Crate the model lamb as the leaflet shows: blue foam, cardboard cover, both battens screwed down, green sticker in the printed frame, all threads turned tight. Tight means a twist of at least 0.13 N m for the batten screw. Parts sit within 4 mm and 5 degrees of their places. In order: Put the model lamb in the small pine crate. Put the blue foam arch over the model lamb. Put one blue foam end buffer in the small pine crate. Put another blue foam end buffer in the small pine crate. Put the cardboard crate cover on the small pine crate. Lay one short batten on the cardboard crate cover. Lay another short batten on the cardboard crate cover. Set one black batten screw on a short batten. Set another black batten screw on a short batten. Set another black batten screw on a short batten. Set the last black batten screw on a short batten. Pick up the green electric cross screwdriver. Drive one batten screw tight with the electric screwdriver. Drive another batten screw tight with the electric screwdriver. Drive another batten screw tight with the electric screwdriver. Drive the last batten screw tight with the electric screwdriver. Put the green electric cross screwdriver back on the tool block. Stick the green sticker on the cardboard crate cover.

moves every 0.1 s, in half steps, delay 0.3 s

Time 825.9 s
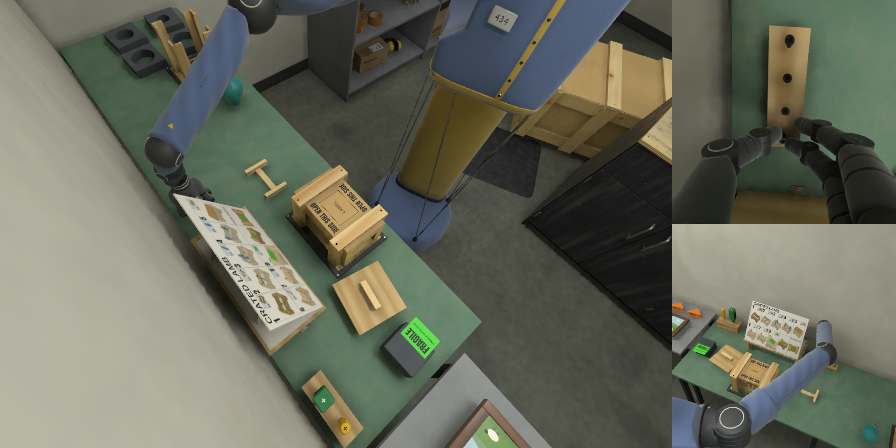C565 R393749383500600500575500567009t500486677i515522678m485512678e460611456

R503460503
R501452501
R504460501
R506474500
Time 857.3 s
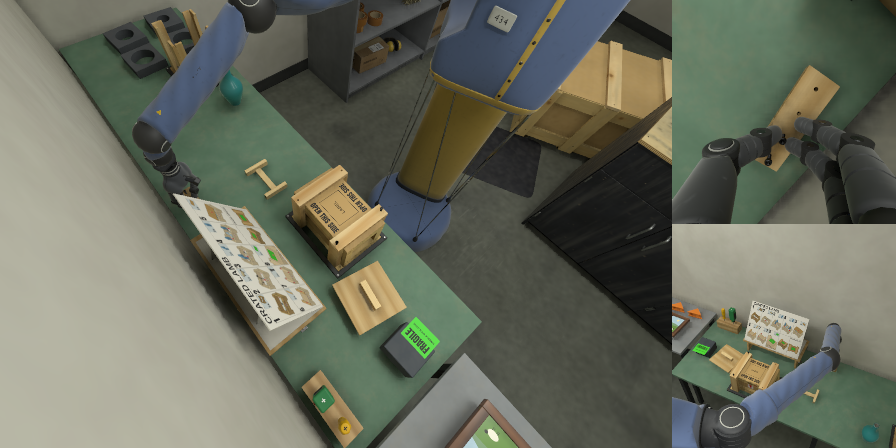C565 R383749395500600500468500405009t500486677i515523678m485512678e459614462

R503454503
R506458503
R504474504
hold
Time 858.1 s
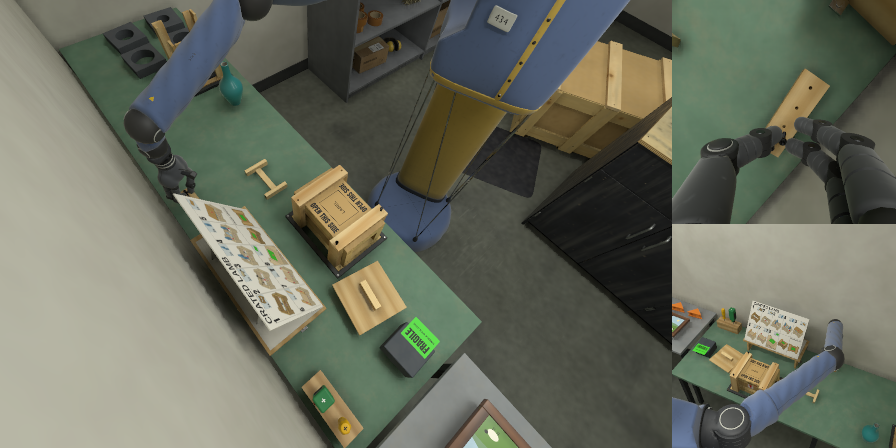C565 R383740395500600500468500405009t500486676i515523678m485513676e457609465

R523422500501486501500
R538414495501472501500e492446520
R552422495503458503500e493440524
R564438490503450503500
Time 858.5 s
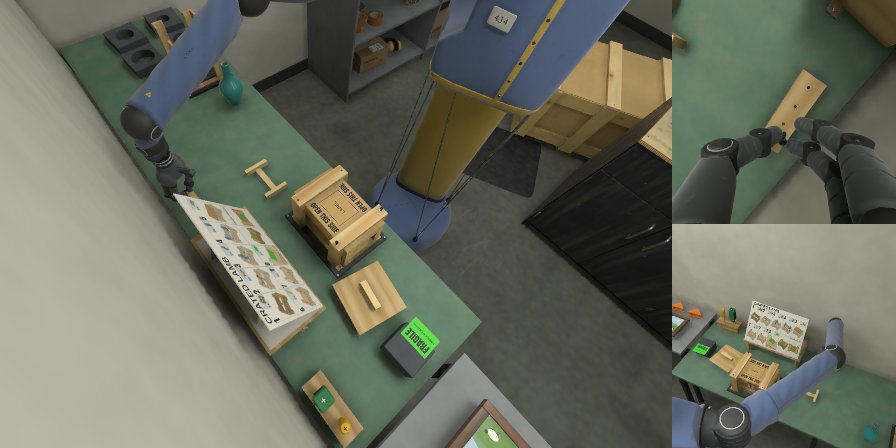C565 R383737395500600500468500405009t500486676i515523678m485513676e456606468

R568456488504446504500
R566468490503446506500
R566474490501446507500
R568476491503446508500
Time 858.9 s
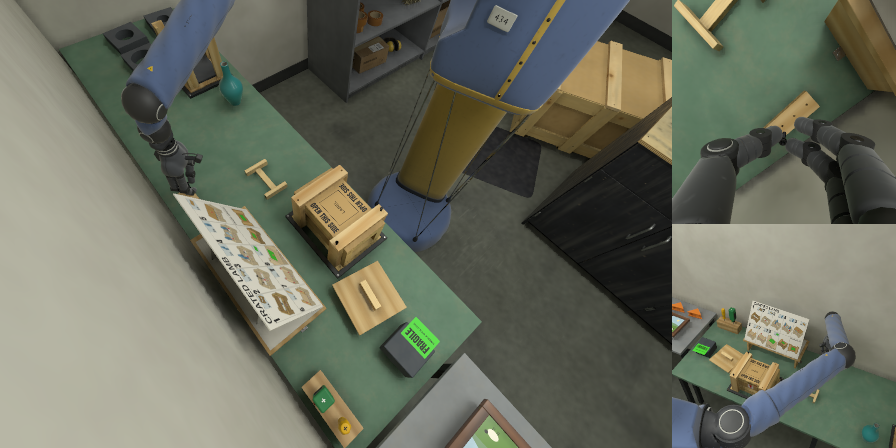C565 R393720393497600501497501400009t500486676i515523678m485513676e454592477

R568476491503446508500e500476517
R569478489503446508500e500478517
R568478491503446508500e497502523
R568478491504446507500e497508523
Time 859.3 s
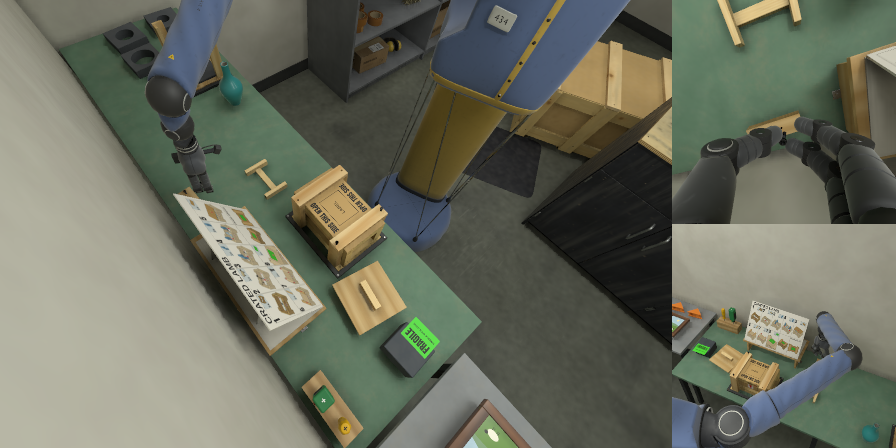C565 R406715391490599500536504407009t500486676i515523678m485513676e453586485

R566480492506446508500
R566478490506446508500
R566478490506448506500
R566478490509448503500
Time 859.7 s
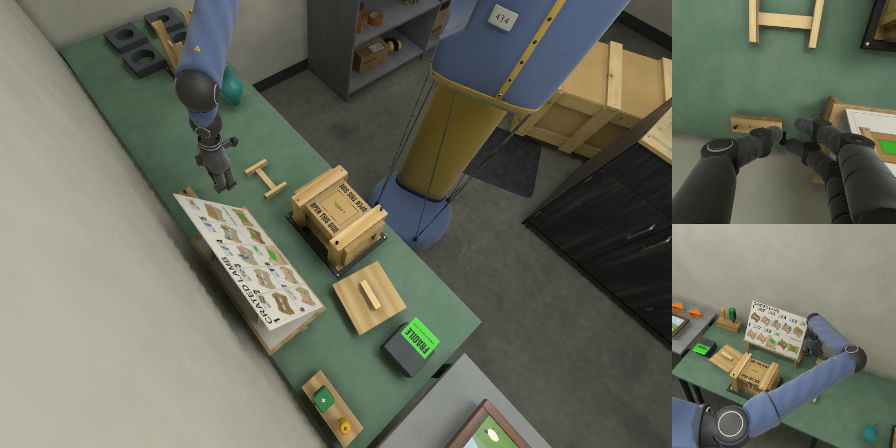C565 R418711389484599497566509425009t500486676i515523678m485513676e452583491

R566476490511446500500e503482486
R566478490511446497500e504478482
R566478490511446497500
R565478491513446496500
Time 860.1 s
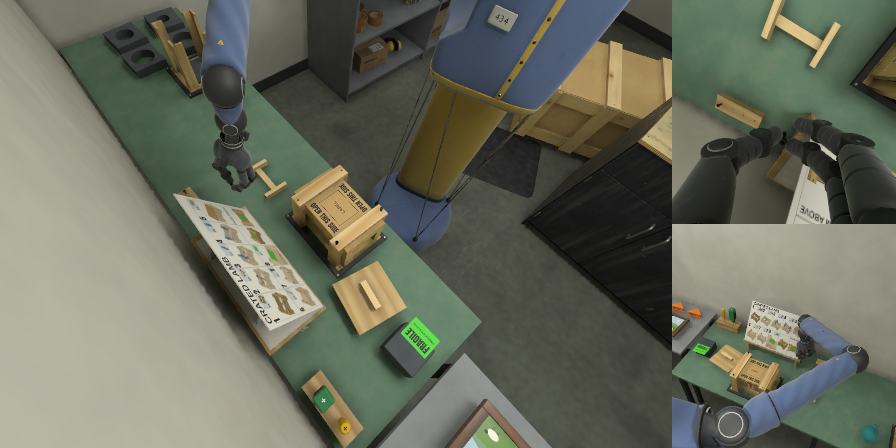C565 R434706387480598494591517462009t500486676i515523678m485513676e453581492

R565476488511446494500
R565476488511448494500
R564478490510448496500e504482479
R566478490508446494500e504482482
